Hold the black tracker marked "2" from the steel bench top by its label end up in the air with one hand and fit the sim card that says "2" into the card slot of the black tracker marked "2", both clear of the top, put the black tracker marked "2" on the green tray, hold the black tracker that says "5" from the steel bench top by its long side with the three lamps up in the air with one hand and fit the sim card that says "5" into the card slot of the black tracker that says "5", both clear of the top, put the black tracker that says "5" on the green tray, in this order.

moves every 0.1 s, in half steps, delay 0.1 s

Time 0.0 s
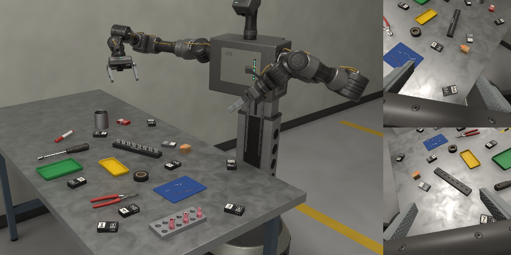C522 R419635737528563428408498462110e430610839 L540633639431568525539506592110e647606627

hold
R500494500 L500494500
R500482500e500482500 L500482500e500482500
R500466500e502464501 L500466500e500466500
R502450501e499456497 L502450501e500452500
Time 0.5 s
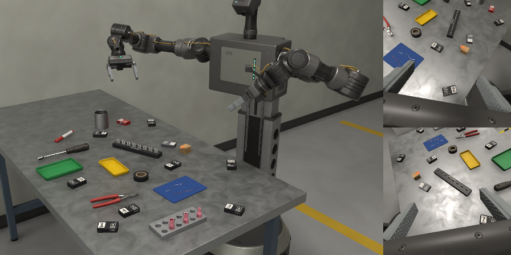C522 R419631737528563428408498462110e430607839 L540629639431567525539506592110e647603627

R502442501e496460492 L502442501e498448499
R500446500e498456495 L500446500e498450499
R500450500e498452499 L498450499e500452500
R500460500e500456500 L500460500e500458500
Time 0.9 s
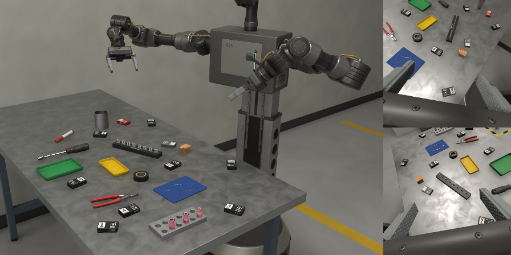C522 R419621737528563428408498462110e429598838 L540619639431568525539506592110e647593627

R500454500e500454500 L502454501e500454500
R500456500e501450503 L502456501e502454501
R500462500e504448506 L500462500e502458501
R502478501e504462508 L500478500e502474501
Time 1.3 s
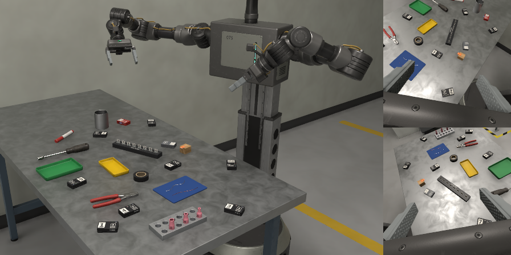C522 R419612737528563428408498462110e429589838 L540610639431568525539506592110e647584627

R500492500
hold
L500500500
hold
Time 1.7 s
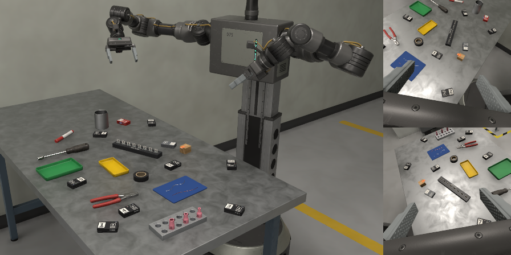C522 R419612737528563428408498462110e430586839 L540609639431568525539506592110e647583627

hold
B499500502
B493500512
B484500528
